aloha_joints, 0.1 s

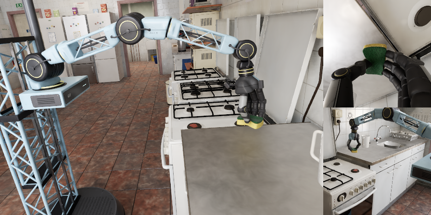R joints 13 69 10 42 -15 63 -50, 1007 -180 77, 11 -10 -99, 70 72 1, 35, tips 0 -30 175, 30 29 178, 0 29 178, -30 28 178. Torso joints 612. Camera 689 -1080 467, -6 94 -34, 100 4 -8
[0.223, 1.210, 0.167, 0.725, -0.262, 1.095, -0.867, 0.23, 0.000, -0.030, 0.175, 0.030, 0.029, 0.178, 0.000, 0.029, 0.178, -0.030, 0.028, 0.178, 0.612]

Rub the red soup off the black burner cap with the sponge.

[0.210, 1.100, 0.161, 0.941, -0.264, 0.998, -0.816, 0.15, 0.000, -0.029, 0.175, 0.030, 0.027, 0.178, 0.000, 0.026, 0.177, -0.030, 0.027, 0.178, 0.612]
